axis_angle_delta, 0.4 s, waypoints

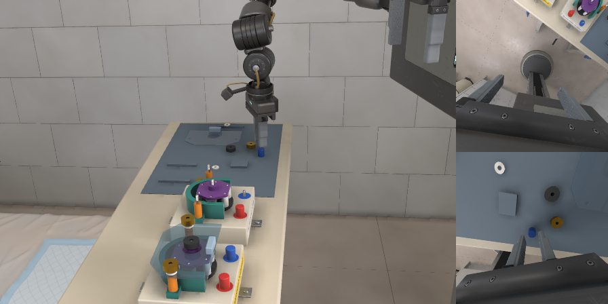R 393 -353 48, 0 0 -100, 8 -100 0, 26. L 255 142 403, 0 0 -100, 0 -100 0, 110. Base. Camera 684 932 623, -14 -90 -42, -98 18 -4

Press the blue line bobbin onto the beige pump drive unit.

right position: -0.1 0.0 -2.7
left position: 0.0 0.0 0.0
base: 0.0 0.0 0.0
